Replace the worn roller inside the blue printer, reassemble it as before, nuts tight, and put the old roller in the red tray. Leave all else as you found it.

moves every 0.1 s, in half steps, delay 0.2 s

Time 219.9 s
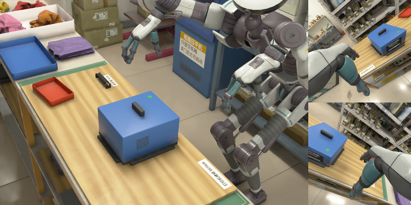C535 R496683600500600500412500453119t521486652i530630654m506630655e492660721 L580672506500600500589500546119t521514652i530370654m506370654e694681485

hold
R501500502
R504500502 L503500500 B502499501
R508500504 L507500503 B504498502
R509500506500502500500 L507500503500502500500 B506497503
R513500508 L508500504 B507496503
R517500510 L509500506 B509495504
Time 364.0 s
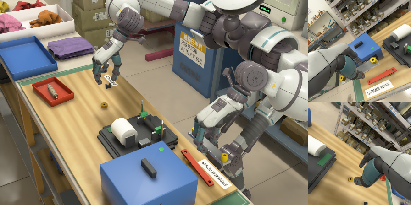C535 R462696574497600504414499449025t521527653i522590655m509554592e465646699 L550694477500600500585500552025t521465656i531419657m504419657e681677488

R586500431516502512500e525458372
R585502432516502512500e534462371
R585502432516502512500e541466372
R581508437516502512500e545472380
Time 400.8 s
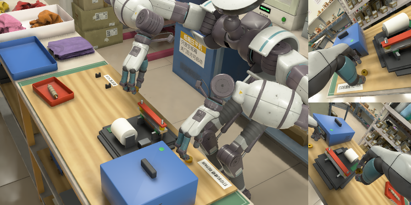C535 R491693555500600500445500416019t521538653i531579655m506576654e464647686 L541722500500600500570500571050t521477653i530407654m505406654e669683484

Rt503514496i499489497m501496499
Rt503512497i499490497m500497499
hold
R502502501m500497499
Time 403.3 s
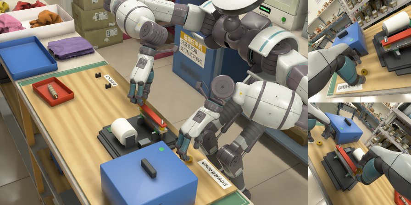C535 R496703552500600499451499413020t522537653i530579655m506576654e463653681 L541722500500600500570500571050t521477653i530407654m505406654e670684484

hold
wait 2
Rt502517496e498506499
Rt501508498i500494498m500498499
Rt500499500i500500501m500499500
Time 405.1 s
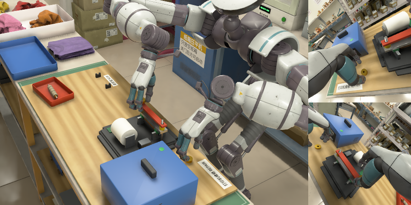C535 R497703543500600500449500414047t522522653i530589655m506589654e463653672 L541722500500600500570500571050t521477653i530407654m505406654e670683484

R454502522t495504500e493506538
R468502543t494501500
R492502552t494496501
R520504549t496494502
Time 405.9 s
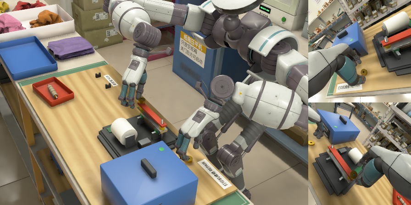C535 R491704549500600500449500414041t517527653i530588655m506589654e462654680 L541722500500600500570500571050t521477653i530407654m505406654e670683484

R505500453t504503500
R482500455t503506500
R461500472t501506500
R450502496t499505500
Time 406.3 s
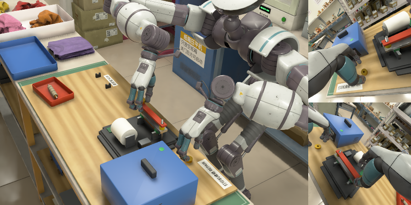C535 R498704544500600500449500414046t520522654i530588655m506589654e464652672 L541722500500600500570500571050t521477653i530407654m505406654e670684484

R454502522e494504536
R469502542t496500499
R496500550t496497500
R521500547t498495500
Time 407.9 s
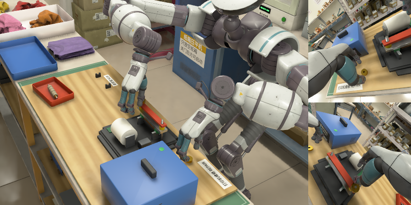C535 R489704540500600500449501414036t525532653i530588655m506589654e463654672 L541723499500600500570500571050t521477653i530407654m505406654e670683484

R540500530t499493501
R550500511t501494501
R537502499t503496501
R517502498t504499500
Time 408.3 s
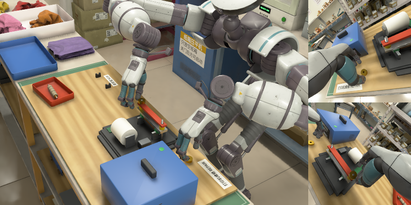C535 R490704549500600500449500414040t518529653i530588655m506589654e462654680 L541722500500600500570500571050t521477653i530407654m505406654e670683484

Rt504501500
R499500502
Rt502502500
Rt501503500
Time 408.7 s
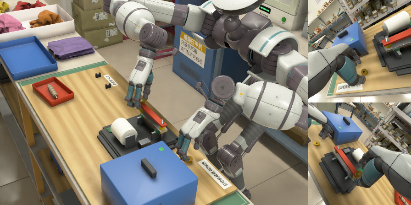C535 R495704549500600500449500414044t521524653i530588655m506589654e462654678 L541723499500600500570500571050t521477653i530407654m505406654e670683484

L500510500
Rt500503500 L499526502
Rt500503499 L498536503
Rt500504499 L499540502
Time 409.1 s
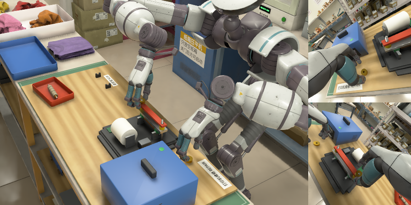C535 R495704549500600500449500414043t522526654i530588655m506589654e462654679 L541723500500600500570500571050t521477653i530407654m505406654e670684484

L500532500
Rt499504500 L500516500
L500504500
hold
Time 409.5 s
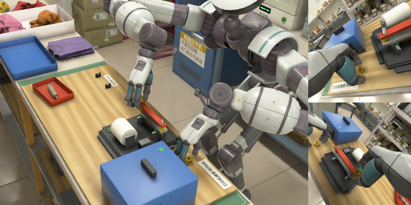C535 R495704549500600500449500414042t522526653i530588655m506589654e462654679 L541731500500600500570500571050t521477653i530407654m505406654e670685484

Rt499504499
R498490499t499505499 Lt500497500i500503500m500503500
R498474499e503480505 L500500497t500496500i500505500m500504500
R493458509500494500500 Lt500496500m500505500
R484452526500488500500 Lt500496500i500504500m500504500
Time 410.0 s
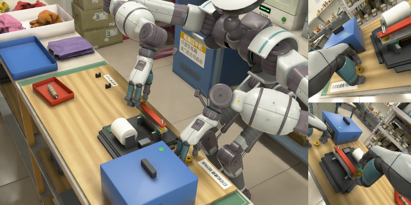C535 R495704549500600500449500414041t521527653i530588655m506589654e462654679 L541731500500600500570500571049t521477653i530407654m505407654e670686484

R474462548500480500500t500498500 Lt500497500i500504500m500504500
R465474567500472500500 Lt500497500i500504500m500504500
R458484579498466499500e499524604 L499500502t500496500i500504500m500504500
R454488583500464497500t501498500 Lt500496500i500504500m500504500
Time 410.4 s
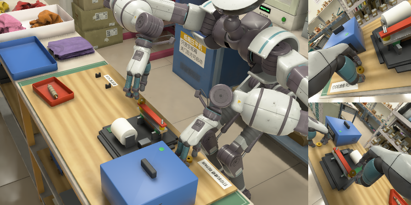C535 R492695555500600500456500410037t521531653i530588655m506589654e463651686 L541731500500600500570500571039t522472653i530413654m506412654e671685484

R454488583501464498500 Lt500496500i500504500m500504500
R454488581501464498500 Lt500496500i500504500m500504500
R454488581501464498500e514530582 Lt500496500i500504500m500504500e500502500
R452486582501464498500e516524577 Lt500496500i500505500m500504500
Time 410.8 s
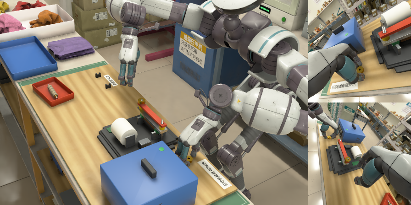C535 R483692572499600500481500402040t521528653i530588655m506589654e463658708 L541731500500600500570500571030t522468653i529418654m506417654e671685484

R455486582501464498500e516524567 Lt500501500i501500500m500504500
R458488579501464498500e514526557 Li500499500m500504500
R462488567501470498500e512520543 Lm500505500
R470492550501478498500e509512527 Lm500505500
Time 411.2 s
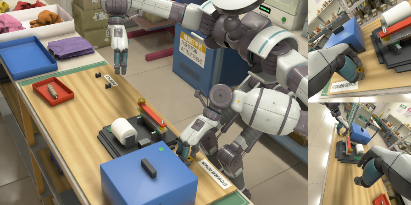C535 R473689589499600500507500400041t522528653i530588655m506589654e466664725 L541731500500600500570500571024t521466653i530421655m506422654e671686484

R483496530501486498500 Lm500505500
R493498512 Lt500496500i500502500m500500499
Lt500491498i500505499m500500499
Lt500490498
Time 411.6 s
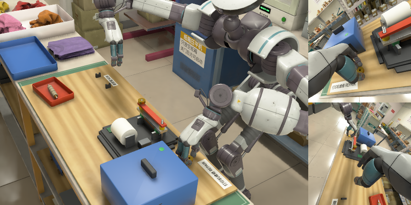C535 R467687601500600499524499403041t522527653i530588655m506589654e468667732 L541731500500600500570500571024t522468653i530420655m506427655e671686484

Li500505498m501502499
Lt500491498i500507498m501504499
Lt501490498
Lt501489497i500507498
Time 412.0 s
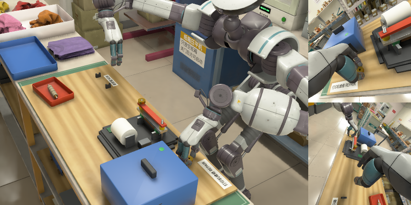C535 R467687601500600499525499403041t522527653i530588655m506589654e468667732 L541731500500600500570500571020t522465653i530421655m506426654e671686484

hold
Lm500504498
hold
hold
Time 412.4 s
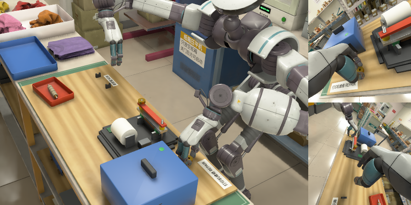C535 R467687601500600500525499403041t522528653i530588655m506589654e468667732 L541731500500600500570500571020t522464653i530422654m506426654e671686484

R500500500500476500500 L500480500
R500500500500450500500 L499456502
R498502499500428500500e478512441 L496428502e488482496
R498502499502412501500 L495408503t501489498i500508498e477474494
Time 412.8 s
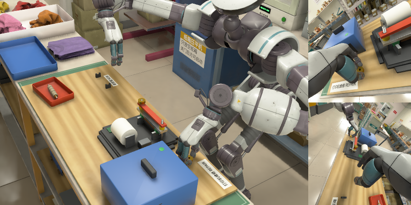C535 R467687601500600500531500405041t522527653i530588655m506589654e468668731 L541730500500600500570500571020t522464653i530422654m506427654e670686484

R498500499502402501500 L494394508500498500500t501487497i499509498m500505498
R500498497500400500500 L491394511500496500500t501485496i499510497
R500500497501402498500e480506394 L485406516501488498500t502484496
R498500499503404500500 L477422523501482498500e422474486
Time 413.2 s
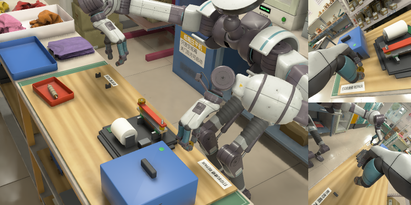C535 R467687601499600499580500440041t522527653i530588655m506589654e463670716 L540711501499600500570501572020t522464653i530422654m506427654e666681483

R498500499504418501500e494480421 L478452521498482499500
R500500500503434502500e500464446 L485478516498484499500
R503500500502444501500 L490494513500486500500
R503498500502446501500 L487494513500486500500
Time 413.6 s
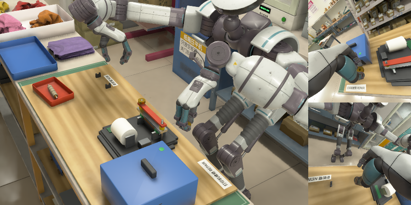C535 R466687601500600498600500503041t522527653i530588655m506589654e460670697 L536695504500600500562500579019t522464653i529422654m506427654e653677480

R500500500502444501500e529350482 L484496513500484500500
R499496502502444501500e542334480 L485500516500482500500
R500496503502444501500e545358472 L485500519500480500500e457482496
R499498502502448501500e542392470 L478500524500474500500e446462498
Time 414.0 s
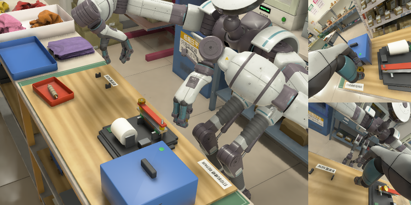C535 R467688601500600499591500542041t522527653i530588655m506589654e462653691 L533694507500600500553500585019t522464653i529422654m506427654e645676479

R498500503500452500500e538416472 L469500529498468499500e435448504
R498500503500468500500e525448484 L464502533498464499500e425442507
R499500502 L464500533500462500500e428432514
L467500532500462500500e435416520
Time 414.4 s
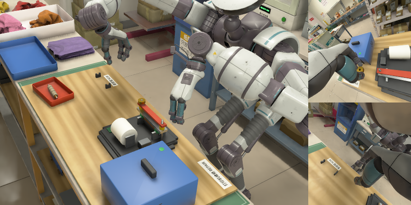C535 R467687601501600500571500571041t522527653i530588655m506589654e471628685 L530694511499600500538500592019t522464653i529422654m506427654e633669479

L469500529500464500500e440410527
L476498524500472500500e453430524
L483498518500482500500e467450519
L491500508500490500500e481474511
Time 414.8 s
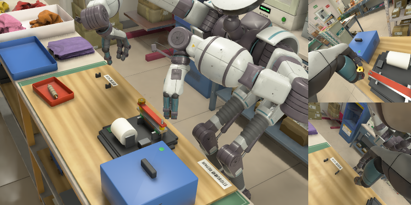C535 R467687601501600500563500577041t522527653i530588655m506589654e472626684 L522695518500600500511500599019t522464653i529422654m506427654e619653483

hold
Lt500489498i500508498m500503499
Lt500490498i500507498
hold
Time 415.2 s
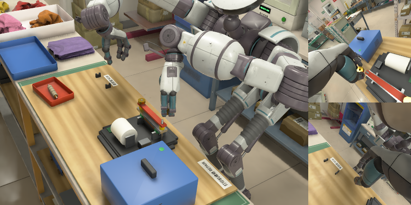C535 R467687601500600500563500577041t522527653i530588655m506589654e472626684 L519694521500600500499500600019t522464653i529422654m506427654e615646486

R500500500 L493508502t500489497e496488505
L485518503e493476509
L483524502i500508498e489486507
L489526501t501487496i500509497m501505498e492502501
